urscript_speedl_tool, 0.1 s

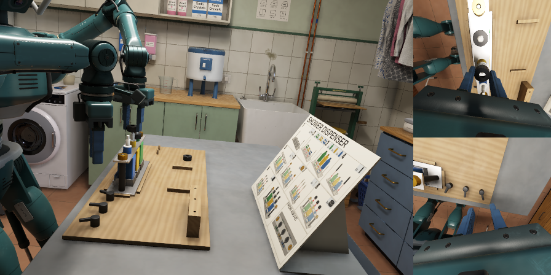R -215 243 671, 0 100 -1, 44 -1 -90, 35. L -202 249 970, 0 100 0, 96 0 -26, 32. Base. Camera 426, 3 26 97, 99 -10 0

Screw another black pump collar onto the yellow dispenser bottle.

speedl(in_tool([0.000, 0.000, 0.000, 0.00, 0.00, 0.00]), a=5) # right
rq_move(175) # right
speedl(in_tool([-0.004, -0.002, 0.065, 0.00, 0.00, 0.00]), a=5) # left
rq_move(255) # left
set_base([0.000, 0.000, 0.00])
